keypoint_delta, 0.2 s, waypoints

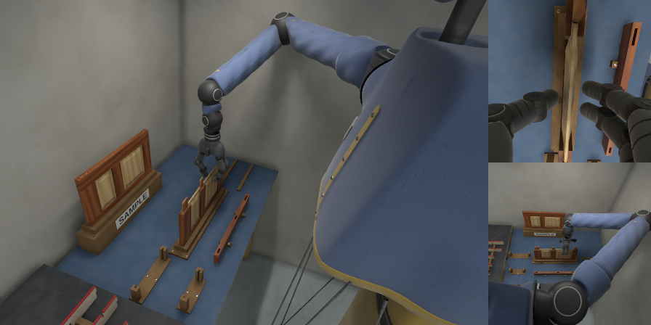R -57 767 976, 3 100 -1, 95 -3 -32, 27, tips 0 -25 176, 15 25 178, -15 25 178. Base. Camera 972, 6 58 81, 99 -11 0

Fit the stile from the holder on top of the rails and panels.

R538440465511502527533495514t500493501i500506501m500506500 B500500500
